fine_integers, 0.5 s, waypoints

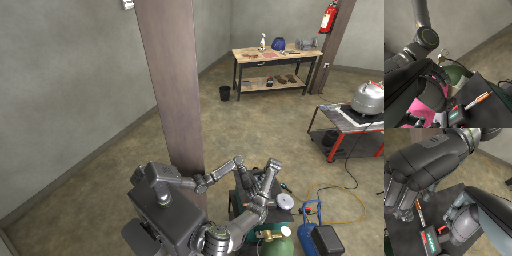R 714 -183 163, -16 -30 -94, 15 93 -33, 0, tips 25 53 95, 21 57 148, 7 52 89, -12 47 79, -26 46 71. L 615 -164 164, 10 -45 -89, 72 65 -25, 38, tips 18 -28 148, 25 -84 149, 4 -84 149, -15 -84 145, -33 -86 130. Camera -160 -477 1447, 52 57 -64, 68 -73 -9
71404,-18346,16307,-2652,-29539,4850,0,2464,5273,9531,2077,5712,14829,704,5179,8884,-1177,4745,7904,-2642,4569,7129,61532,-16433,16414,10707,26022,-5716,3820,1787,-2782,14754,2544,-8367,14866,433,-8398,14893,-1470,-8422,14478,-3262,-8634,12991

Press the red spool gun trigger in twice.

done
